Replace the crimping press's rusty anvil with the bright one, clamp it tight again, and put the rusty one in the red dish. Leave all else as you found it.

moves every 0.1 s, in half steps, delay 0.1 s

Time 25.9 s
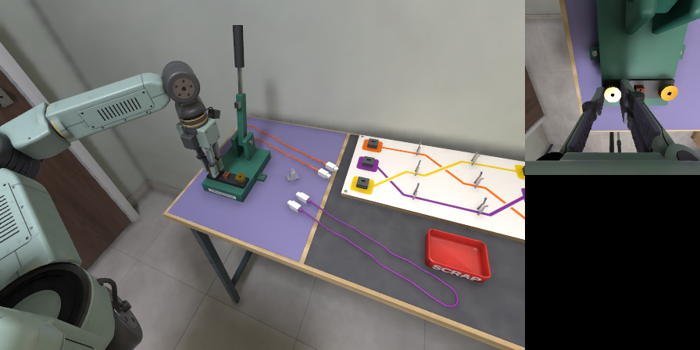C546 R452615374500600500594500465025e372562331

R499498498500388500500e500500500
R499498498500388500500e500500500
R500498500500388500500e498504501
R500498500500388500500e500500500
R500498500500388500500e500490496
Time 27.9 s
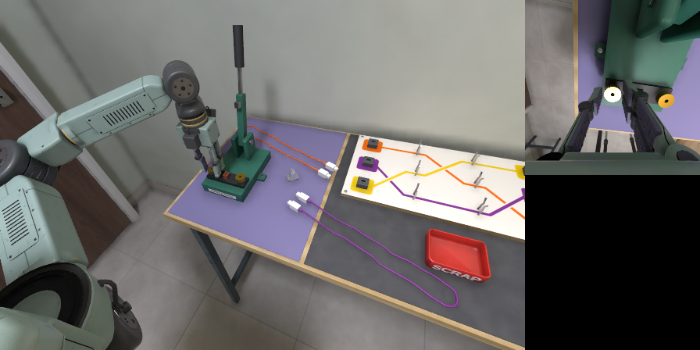C546 R452615374500600500596500472033e372571335

R502500499500614500500e499496498
R500500500500612500500e500500500
R500502500500612500500e499498498
R500500500500610500500
R500500500500612500500e498494497
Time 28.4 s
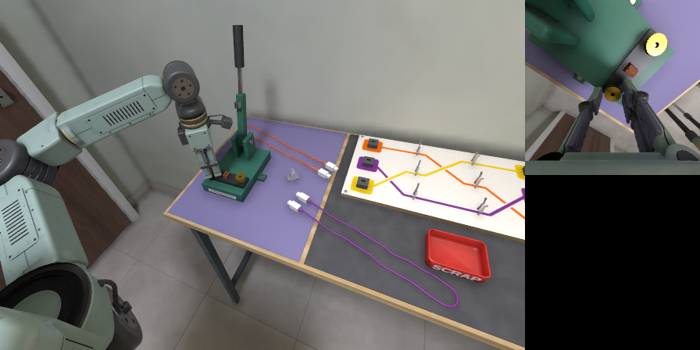C546 R452615374500600500524500403033e372571335

R500500500500612500500
R500498500500614500500e498494497
R500502500500614500500e499496498
R498500501500614500500
R500500500500612500500e500500500
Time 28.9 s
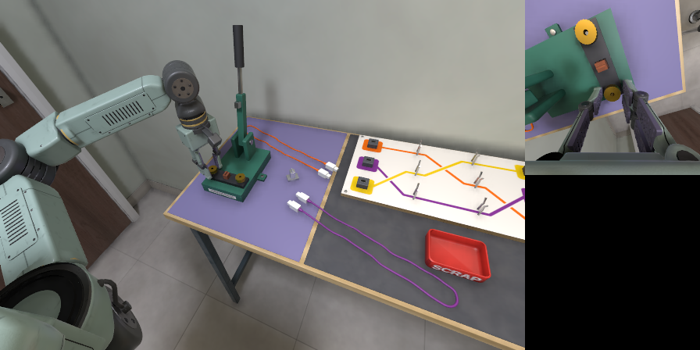C546 R452615374500600500427500431033e372571335

R501500502500614500500
R500500500501614502500e502494499
R500502500500610500500e501494497
R499500498500594500467
R500500500500520500500
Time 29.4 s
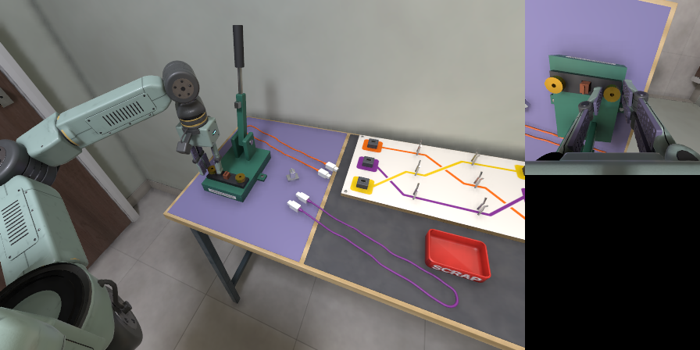C546 R451615374500600500407500537033e372571335

R500500500500438500500
R500498500500396500500
R498498501500386500500e502454483
R498498501500384500500
R498498501500384500500e501474490
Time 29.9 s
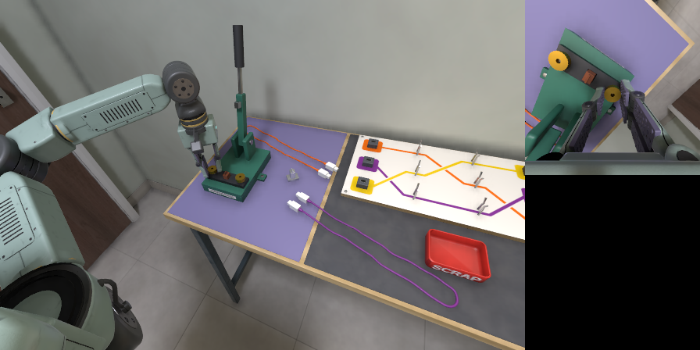C546 R452615374500600500401500485025e372566333

R498498501500384500500e501492497
R498498501500386500500e503490496
R497498499500388500500e501496497
R497498499500386500500e501496497
R497498499500386500500e501502502
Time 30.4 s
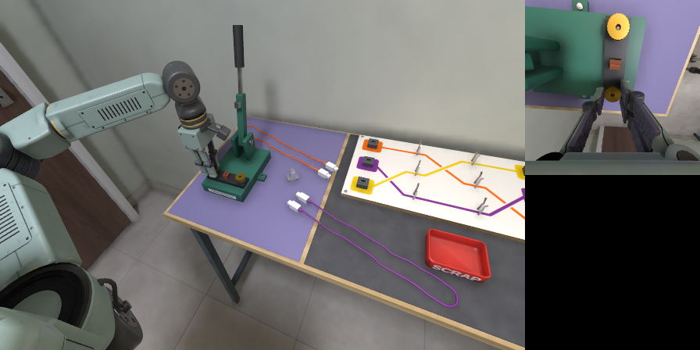C546 R452615374500600500464500407025e372562331

R499498498500386500500e500500500
R500498500500388500500e499504503
R499498498500390500500e500500500
R497498499500388500500e500502500
R499498498500386500500e499498498
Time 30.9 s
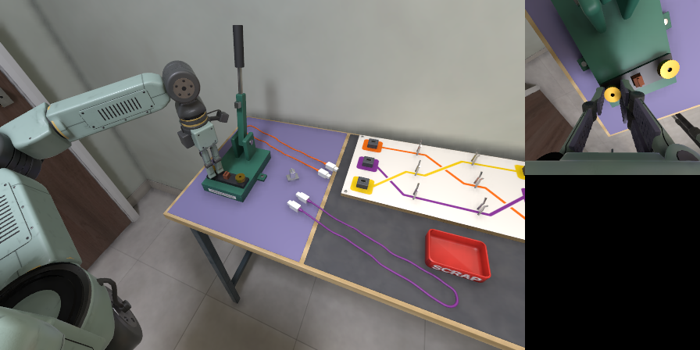C546 R452615374500600500563500423025e372562331

R500498500500388500500e498502501
R500498500500386500500
R500498500500386500500e499500498
R500496500500388500500e499500498
R500496500500386500500e499508503
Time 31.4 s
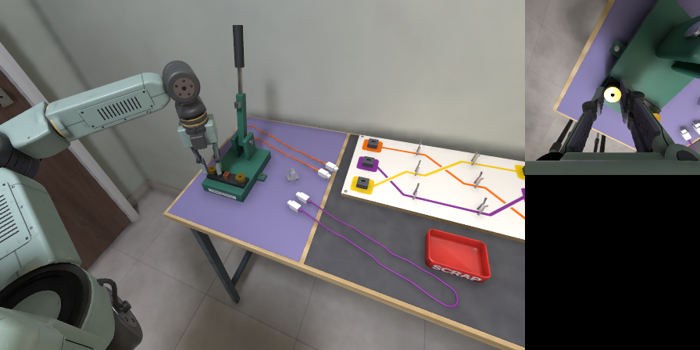C546 R452615374500600500597500526025e373562331

R500496500500386500500e499496498
R500496500500386500500e498504501
R500496500500394500500e499498498
R500496500500432500500
hold
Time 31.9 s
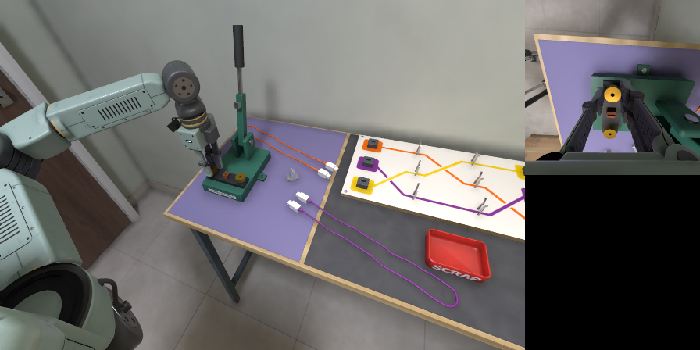C546 R452615374500600500531500595025e372562331

hold
hold
R500498500500546500510
R500498500500592500508
R500498500500612500500
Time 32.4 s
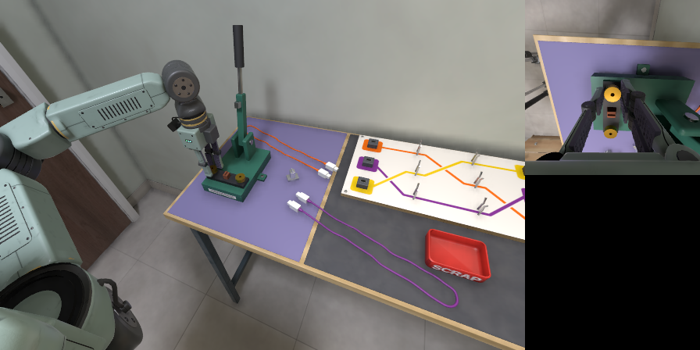C546 R452615374500600500547500588029e372563331

R500500500500614500500e498544517
R500502500500612500500
R500502500500612500500e500510504
R500502500500612500500
R499500498500612500500e499496498
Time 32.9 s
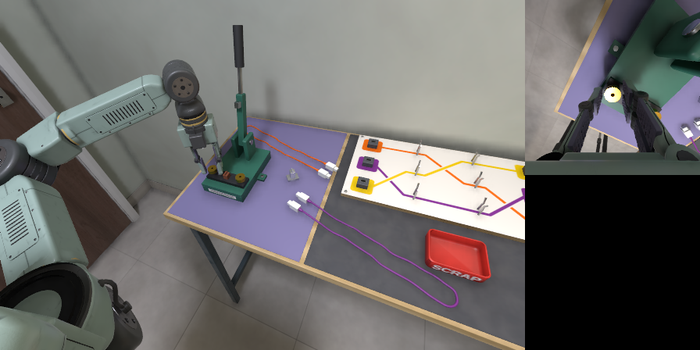C546 R452615374500600500600500504033e372571335

R500502500500614500500e499496498
R500500500500614500500e500500500
R500500500500614500500e499498498
R500500500500598500467
R500498500500520500500
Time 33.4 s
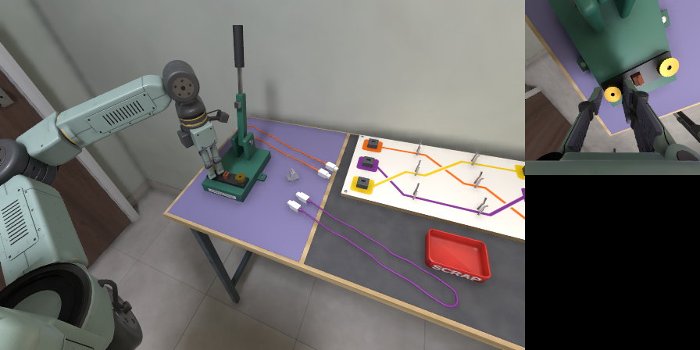C546 R451615374500600500554500416033e372571335

R500500500500436500500
R500498500500396500500
R500498500500388500500
R500498500500388500500
R500496500500386500500e502480492
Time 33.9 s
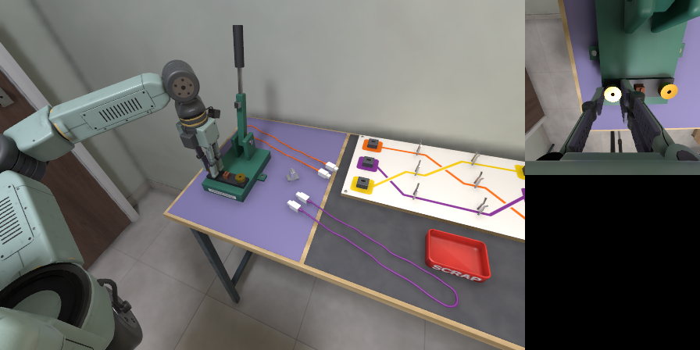C546 R452615374500600500593500464025e372565332

R500496500500386500500e503490496
R500496500501388502500e501502502
R500496500501386502500e502494499
R500494500500388500500e501502502
R500494500500388500500e501494497
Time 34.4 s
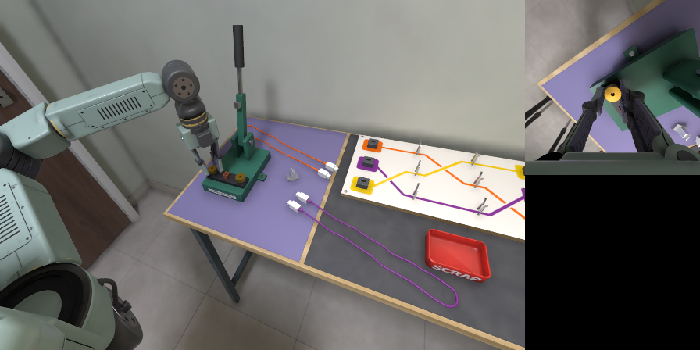C546 R452615374500600500583500556025e372562331

R498494501500396500500e503488496
R498494501501434502500
Re503498501
R500498500500496500500
hold
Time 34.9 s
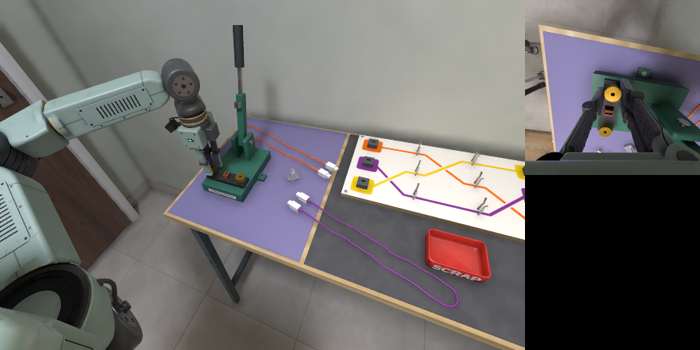C546 R452614374500600500527500596025e373561331

hold
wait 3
R500502500
hold
hold
hold
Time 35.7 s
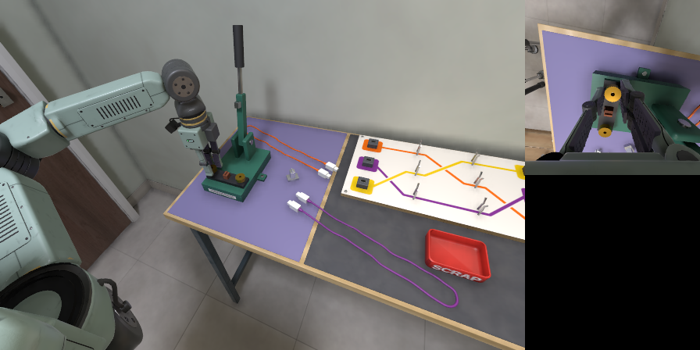C546 R452614374500600500526500596025e373561331

R500490500
R500480504500498500500
R507480521500490500500
R516488541500480500500
R521502555500474500500
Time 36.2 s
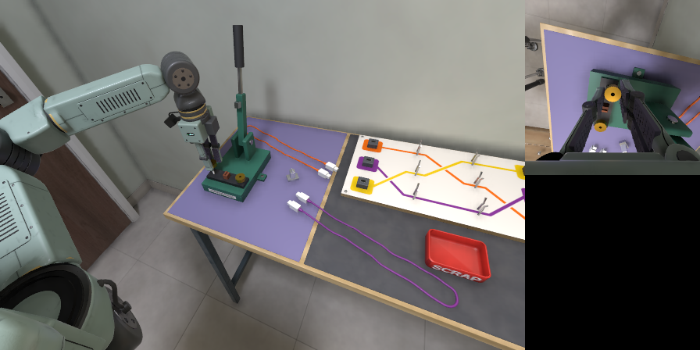C546 R453611377500600500521500598025e374560331

R522514556500472500500
R514528538502476499500
R507536517503482501500
R502530503
R501520502500498500510
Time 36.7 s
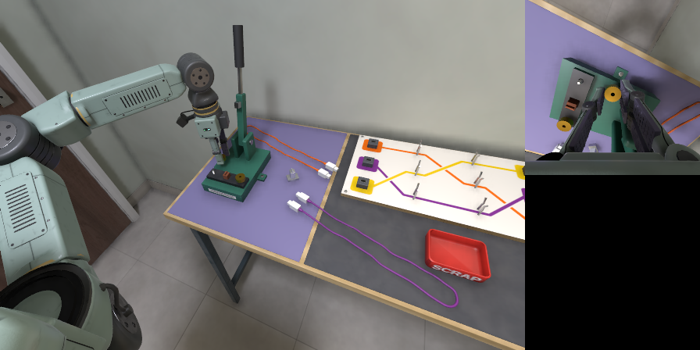C546 R456617387500600500501500600025e381560337

hold
R500504500
hold
hold
hold
R500480500
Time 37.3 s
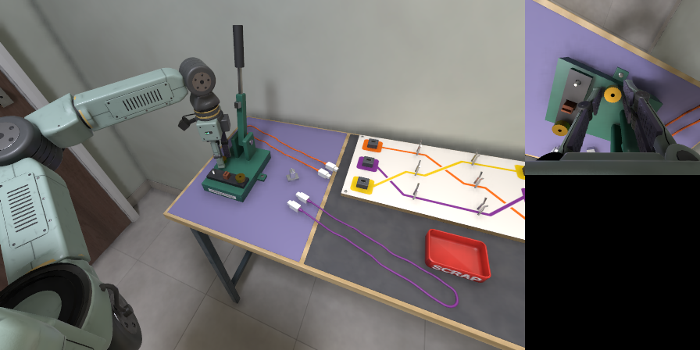C546 R456619387500600500500500600035e381561338

R499460498500502500500
R503454494500516500500
R508460486500530500500
R519472473500536500500
R528484459500538500500e503504505
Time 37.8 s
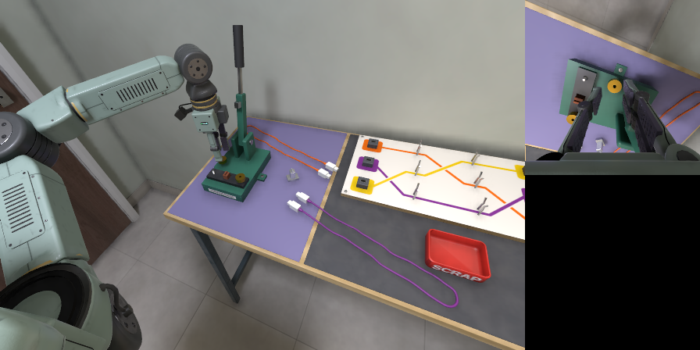C546 R457610386500600500512500599035e382558336

R533494452500538500500
R534500449500538500500
R534500449500538500500
R535500448500538500500
R533504452498538501500
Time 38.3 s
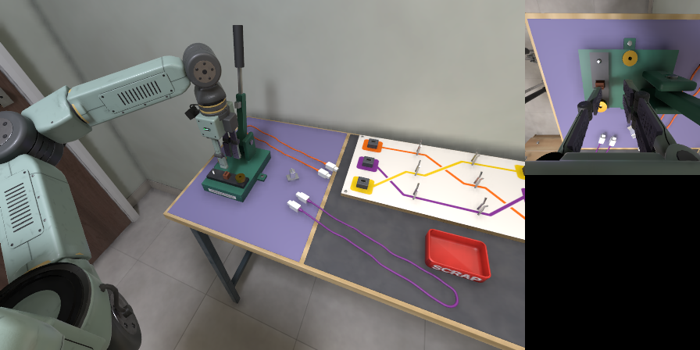C546 R466608373500600501546500589035e383559338

R528510459498536501500
R518516474499530498500
R508522489499530498500
R501516497500554500500
R502508499500586500500e501542518
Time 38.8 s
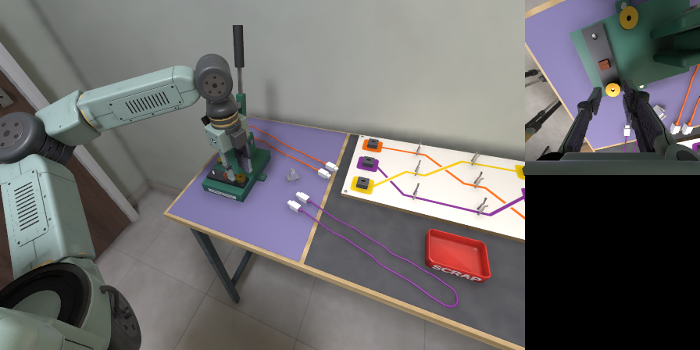C546 R472611365500600500569500572035e385562340

R500504500500600500500e504546519
R500504500498602501500
R500504500500606500500e503510505
R500504500500606500500
R500502500500604500500e499496498
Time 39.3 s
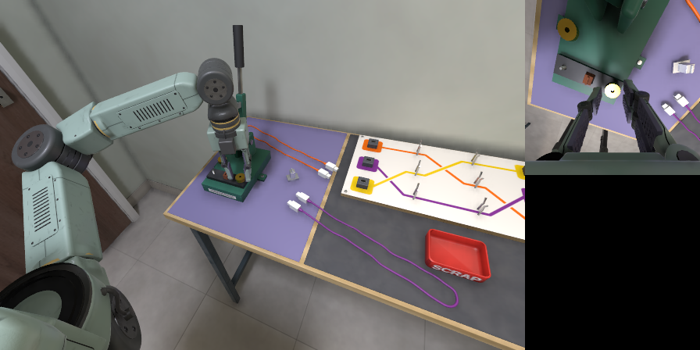C546 R472613365500600500599500489035e386570344

R500504500500604500500e499498498
R498502501500604500500e500502500
R500502500500606500500e499496498
R500504500500604500500
R500504500500604500500e499496498
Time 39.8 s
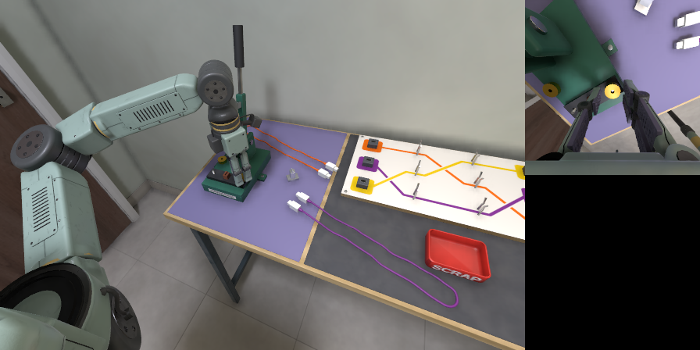C546 R472614365500600500546500411035e386570344

R500504500500604500500
R500502500500604500500e499508503
R500502500500606500500e499498498
R500502500500604500500
R500502500500606500500e499496498
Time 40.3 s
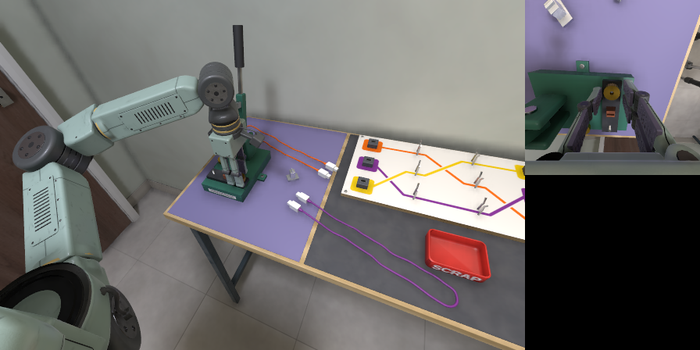C546 R472615364500600500462500407035e386571344

R501504502500606500500e500498500
R500504500500604500500e501504502
R500504500500604500500e500500500
R500502500500606500500
R500502500500604500500e499496498
